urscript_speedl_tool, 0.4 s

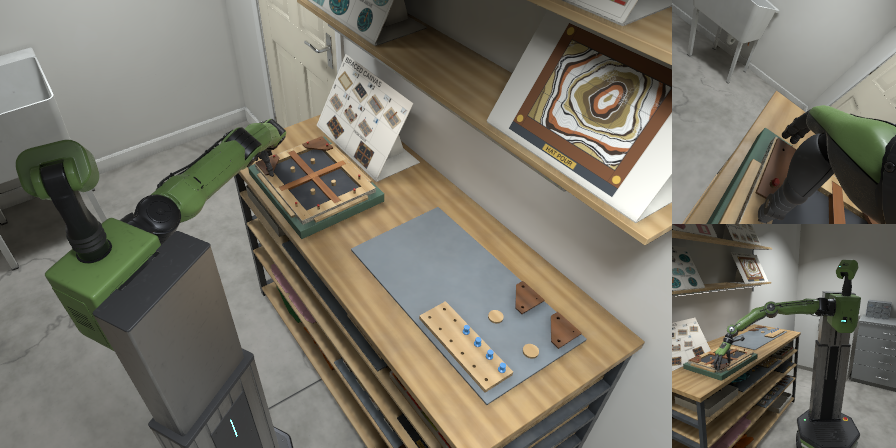R -320 1222 1573, 2 100 3, -50 -1 87, 93, tips 15 -7 124, 24 101 126, 7 101 125, -10 40 62. Base. Camera 1294, -4 70 72, 100 6 0

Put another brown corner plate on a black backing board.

speedl(in_tool([-0.001, 0.000, -0.018, 0.03, 0.04, 0.00]), a=5)
rq_move(8)
set_thumb([0.000, 0.000, 0.000])
set_index([0.000, 0.000, 0.000])
set_middle([0.000, 0.000, 0.000])
set_ring([0.000, 0.000, 0.005])
set_base([0.000, 0.000, 0.000])
